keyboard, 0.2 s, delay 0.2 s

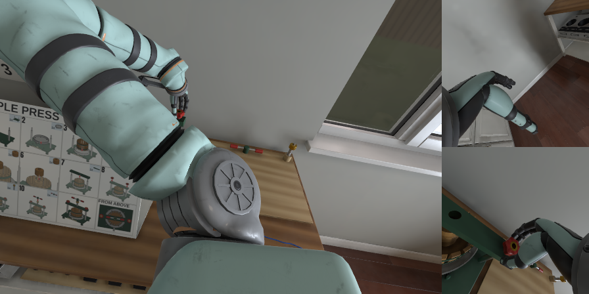R -90 334 580, 0 100 1, 24 -1 97, 43, tips 13 12 104, 18 67 106, 3 67 106. L -350 271 -453, 0 100 0, 100 0 -9, 81, tips 13 10 103, 18 -89 104, 3 -89 105. Base. Head -85 38. Camera 1344, 10 62 78, 99 -17 0

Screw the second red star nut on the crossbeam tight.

R> q23
